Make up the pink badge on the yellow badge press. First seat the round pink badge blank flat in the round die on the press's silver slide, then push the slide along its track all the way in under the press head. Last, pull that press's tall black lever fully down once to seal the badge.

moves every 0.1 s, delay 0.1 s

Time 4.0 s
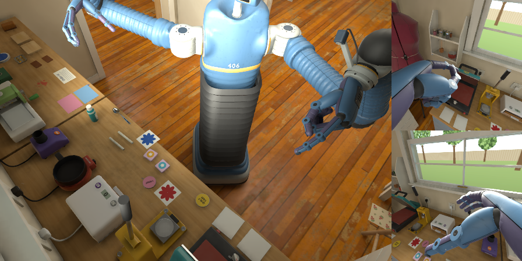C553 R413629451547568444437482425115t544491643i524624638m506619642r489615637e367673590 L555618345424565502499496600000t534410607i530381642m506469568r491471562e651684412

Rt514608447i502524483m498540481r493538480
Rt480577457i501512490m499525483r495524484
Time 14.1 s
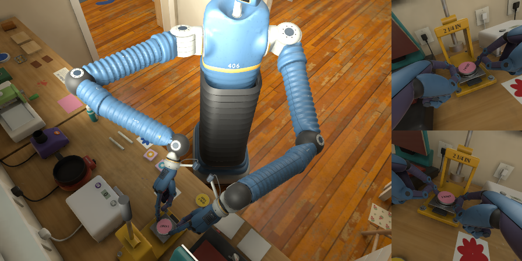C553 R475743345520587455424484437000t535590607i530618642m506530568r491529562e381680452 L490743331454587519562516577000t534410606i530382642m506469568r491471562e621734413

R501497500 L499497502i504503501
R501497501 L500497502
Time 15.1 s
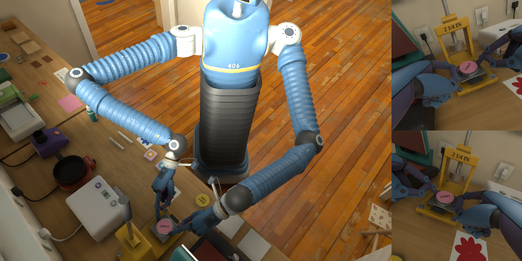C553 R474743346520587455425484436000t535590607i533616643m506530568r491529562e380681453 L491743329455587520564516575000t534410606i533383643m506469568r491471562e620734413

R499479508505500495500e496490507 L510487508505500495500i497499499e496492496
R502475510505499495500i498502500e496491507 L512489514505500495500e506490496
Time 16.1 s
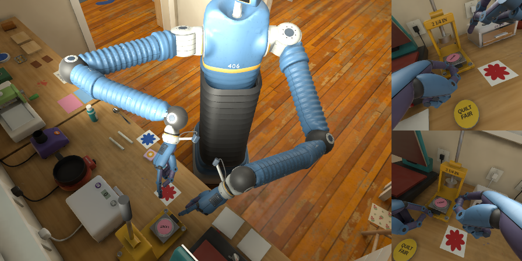C553 R478720360527588462425495434000t535590607i530619642m506530568r491529562e376671460 L498744349461588527564505576000t534410606i530382642m506469568r491471562e633737416

hold
hold
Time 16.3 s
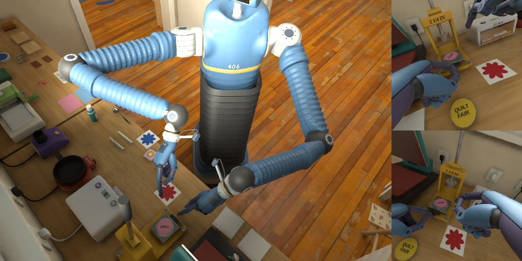C553 R479719361528588462425495434000t535590607i530619642m506530568r491529562e376670460 L497745350461588527564505576000t534410606i530382642m506469568r491471562e633738416

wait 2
L501498501
R502498501
hold
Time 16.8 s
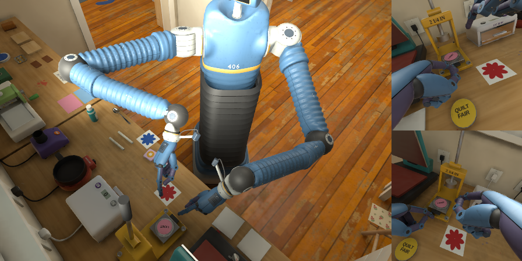C553 R479719361527589462425495434000t535590607i530619642m506530568r491529562e376670460 L497745350461588527565505576000t534410606i530382642m506469568r491471562e633738416

hold
hold
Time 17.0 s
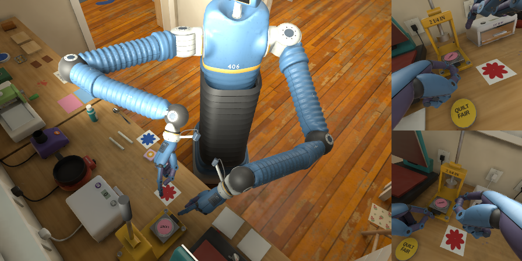C553 R479719361527589462425495434000t535590607i530619642m506530568r491529562e377670460 L497745350461588527565505576000t534410606i530382642m506469568r491471562e633738416

Rt500498503i499499500m500500501
Rt499480519i498498500m499499515r500498506
Rt493440538i496495500m499514549r499500533
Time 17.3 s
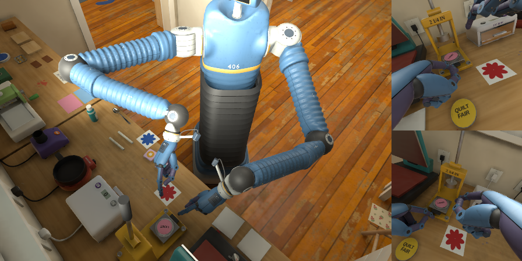C553 R479719361527589462425495434000t535588609i529618642m506530569r491528562e377670460 L497745350461588527565505576000t534410606i530382642m506469568r491471562e633738416

Rt485408531i495494500m500547566r498534567
Rt483417512i496496500m501571552r498570565
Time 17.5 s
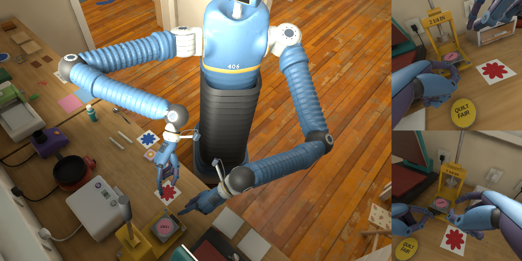C553 R479719361527589462425495434011t531549640i526614642m505535605r491525586e377670460 L497745350461588527565505576000t534410606i530382642m506469568r491471562e633738416

Rt488445495m501555522r499578535
R501498502t494473493
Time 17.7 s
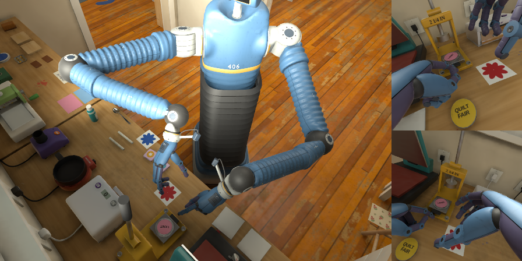C553 R479719361527589462425495434094t519491645i524611642m506588642r489578638e377670460 L497745350461588527565505576000t534410606i530382642m506469568r491471562e633738416

Rm500516500r500520498
hold
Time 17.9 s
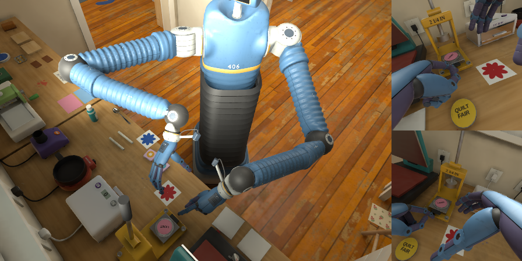C553 R479719361527589462425495434116t515475640i523611642m506601642r489608638e377670460 L497745350461588527565505576000t534410606i530382642m506469568r491471562e633738416

hold
hold
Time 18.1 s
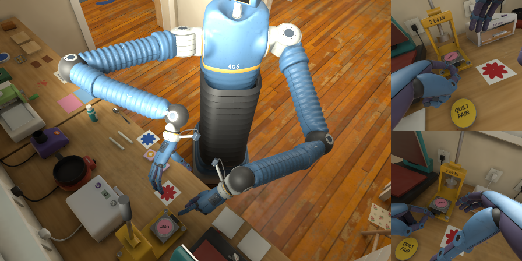C553 R479719361527589462425495434117t515474639i523611642m506610642r489611637e377670460 L497745350461588527565505576000t534410606i530382642m506469568r491471562e633738416

hold
hold
R496490497497500499500t500510503i500497500m500497500r500497500 L498498498
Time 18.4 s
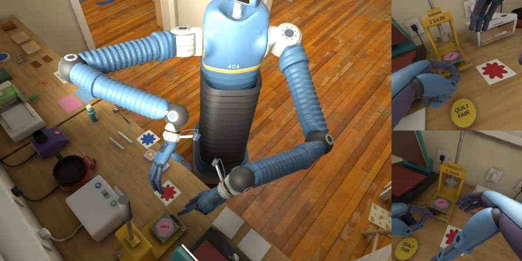C553 R479719361527589462425495434117t515473639i523611642m506611642r489611637e377670460 L497745350461588527565505576000t534410606i530382642m506469568r491471562e633738416

R490480492495500497500t500514503i500493500m500494500r500493500 L495498495501500499500
R483469487492500496500t500512505i500491500m500491500r500491500 L492498493
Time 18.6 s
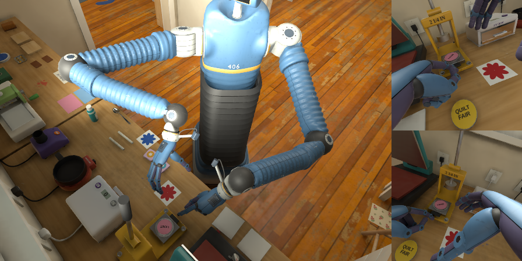C553 R478717360528587460425494434115t515479641i523609642m506609642r489609637e376670461 L497745349461588527565505576000t534410606i530382642m506469568r491471562e632737416

R479462484490500495500t500511501i500490500m500490500r500490500e488501518 L492498491
R477459482488499495500t500508499i500490500m500490500r500490500e488500520 L489498489
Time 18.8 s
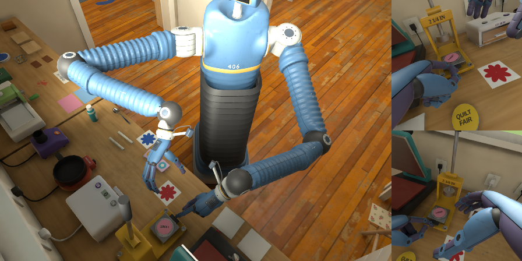C553 R474710356531584455425493435102t515486643i523603642m506603642r489603637e374671464 L495745347462588528565503576000t534410606i529383642m506469568r491471562e630736415

R477457481488499495500t500508499i500490500m500490500r500490500e489499519 L486498486
R477459481488500495500t500507498i500490500m500490500r500490500 L484501484
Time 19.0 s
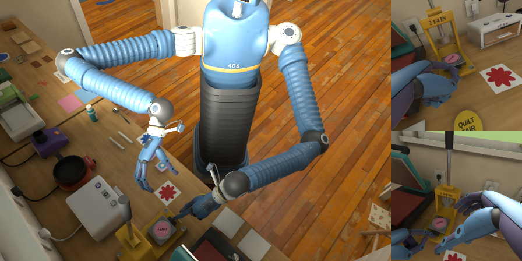C553 R469701352535578448425490435087t515494645i523596642m506596642r489596637e371670468 L492745344462588528565504576000t534410606i529383643m506469568r491471562e627735414

R476457480488500494500t500505499i500490500m500490500r500490500 L483498481i500498499
R477457481488499495500i500489500m500489500r500489500 L483497481i501497499
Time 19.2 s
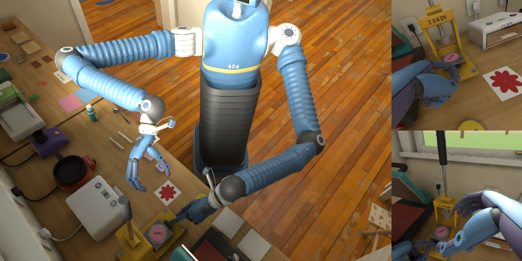C553 R464692347538572442425488435077t515497643i523589642m506589642r489589637e369670472 L488746340462588529565503576000t534410606i529384643m506469568r491471562e622734413

R476457482487499495500i500495500m500495500r500495500e494502512 L482497483e472489496
R477458482487500494500t500505499i500495500m500495500r500495500e495500509 L483497484i500496499e472489496
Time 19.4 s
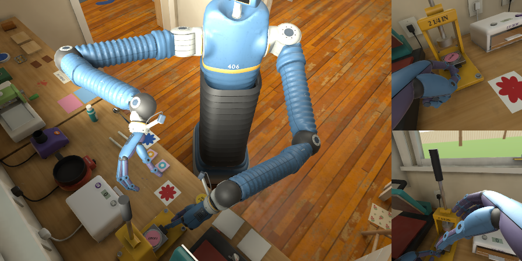C553 R459683342541566437425485436070t515498643i523582642m506582642r489582637e368671475 L484746336462588529565503576000t534410606i530383642m506469568r491471562e616732411

R477458481488500494500i500497500m500496500e497501506 L484498484i500497499e472490497
R480460478489500495500t500504501m500497500e499502501 L488500487
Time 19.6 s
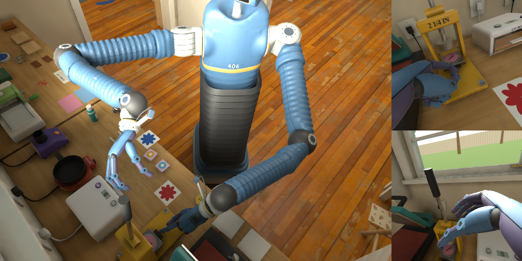C553 R453674338544558431424483437065t515501643i523580642m506580642r489580637e366670477 L480745333462588529565503576000t534410606i530382642m506469568r491471562e611730410

R484461475489500496500t500502500i500498499e503500494 L491498491
R491465471491500496500t500508501i499494499m500498499e507496487 L495498494
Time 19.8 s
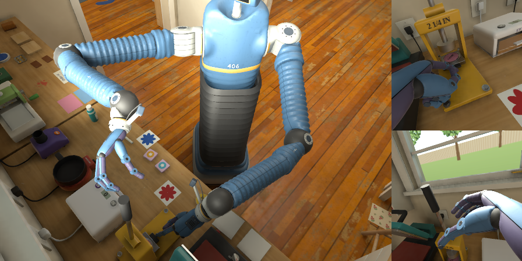C553 R449666332546551427424481438061t515503644i523579642m506578642r489579637e366671478 L478746330462588528565503576000t534410606i530381642m506469568r491471562e606728410

R497471469494500497500t500501500i499500500m500500499 L496497496
R503480474496500499500i500502501 L497497496
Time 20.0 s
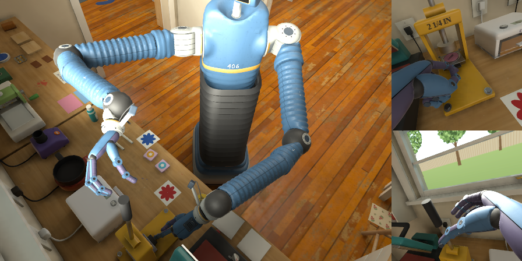C553 R447659325547546425423479439055t515506644i523575642m506577642r489579637e367669476 L477746328462588528565503576000t534410606i530381642m506469568r491471562e604727410

R506488481m500501500 L497498497
R504494491 Li501497498
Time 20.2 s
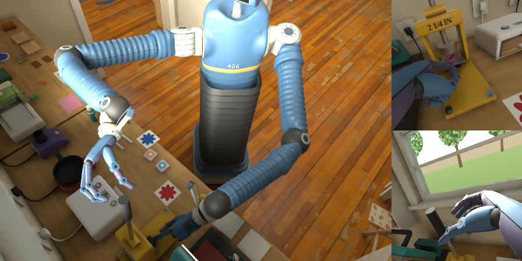C553 R448656320548544424423478439059t515505644i523578642m506578641r489579637e370668471 L476745327462588528565504576000t534410606i529384643m506469568r491471562e603727409

L499499500
R500498501 Li501493497
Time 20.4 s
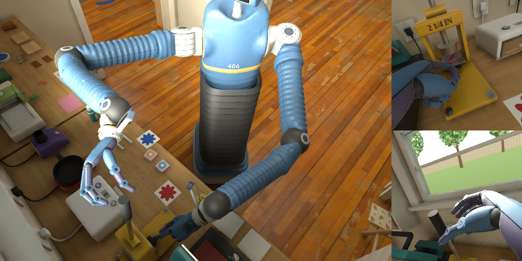C553 R448655318547544424423478440059t515504644i523578643m506578642r489579637e371668469 L476745327462588528565504576000t534410606i529386643m506469568r491471562e602726409

L500498501i501492497
Li501491497
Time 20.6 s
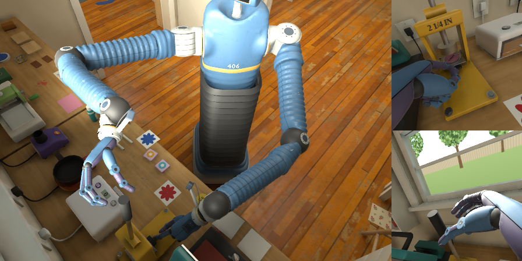C553 R448655318547544424423478440059t515504644i523578643m506578642r489579637e371668469 L475745327462588528565504576000t534410606i529387643m506469568r491471562e602726409

Li501490496
R506497497t500503500i500496500m500497501r500497500 L505496505i501489496
R514497488t500506500i500492499m500494500r500493500 L512493513
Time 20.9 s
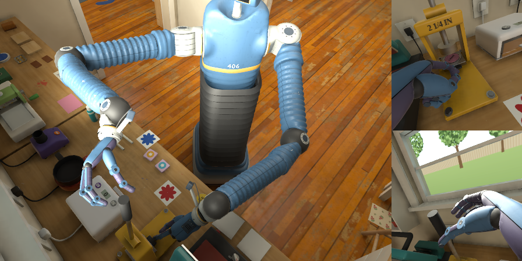C553 R448655318547544424423478440059t515504644i523578643m506578642r489579637e371668469 L475745327462588528565504576000t534410606i529386643m506469568r491471562e602726409

R520497482t500509500i500490499m500491500r500490500 L521489520
R520498483500500500500t500510501i500490500m500490500r500490500e514495480 L528487527i500502501
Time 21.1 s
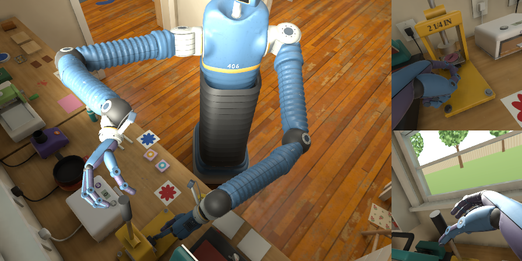C553 R451655315548544424423478440052t515507644i523574642m506575642r489576637e373667466 L477744329462588528565504576000t534410606i530377640m506469568r491471562e605727410

R514497489t500510500i500490500m500489500r500490500 L533484529i500505502
Rt500510500i500489500m500489500r500490500 L536481527i500505502
